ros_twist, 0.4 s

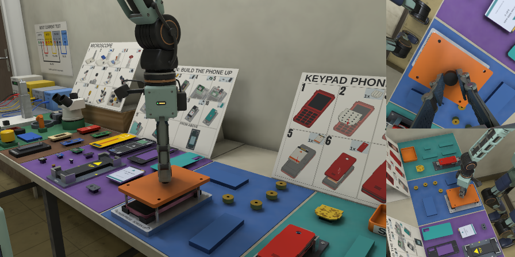R 442 22 94, -1 0 -100, 67 75 0, 29. Base. Camera 11 -464 366, 71 65 -27, 67 -74 -3

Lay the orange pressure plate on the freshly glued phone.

twist: {linear: {x: -0.010, y: 0.013, z: -0.011}, angular: {x: 0.00, y: 0.00, z: 0.02}}
gripper: {position: 0.000}
cmd_vel: {linear: {x: 0.000, y: 0.000}, angular: {z: 0.000}}
